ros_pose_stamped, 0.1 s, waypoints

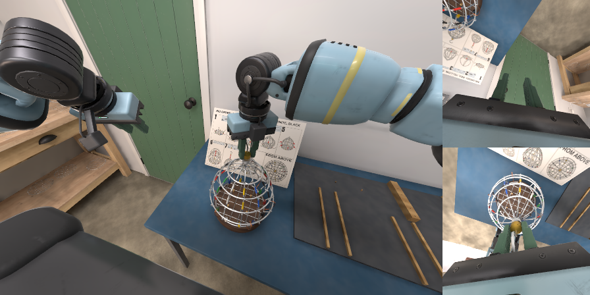R 481 53 301, 0 0 -100, 54 -84 0, 23. L 408 344 371, 53 16 -84, -30 96 0, 32. Base. Head 18 40. Camera 162 26 585, 73 24 -64, 31 -95 0
right_pose: {position: {x: 0.4808, y: 0.0528, z: 0.3007}, orientation: {x: 0.960, y: 0.279, z: -0.001, w: 0.001}}
right_gripper: {position: 0.0229}
left_pose: {position: {x: 0.4083, y: 0.3438, z: 0.3715}, orientation: {x: -0.144, y: 0.947, z: 0.041, w: 0.284}}
left_gripper: {position: 0.0322}
base: {forward: 0.0000, left: 0.0000, turn_left: 0.000}
head: {pan: 0.315, tilt: 0.699}

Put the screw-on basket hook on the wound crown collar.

right_pose: {position: {x: 0.4809, y: 0.0529, z: 0.2947}, orientation: {x: 0.960, y: 0.279, z: -0.001, w: 0.001}}
right_gripper: {position: 0.0000}
left_pose: {position: {x: 0.4084, y: 0.3438, z: 0.3715}, orientation: {x: -0.146, y: 0.946, z: 0.040, w: 0.286}}
base: {forward: -0.0002, left: 0.0004, turn_left: 0.000}
head: {pan: 0.330, tilt: 0.699}
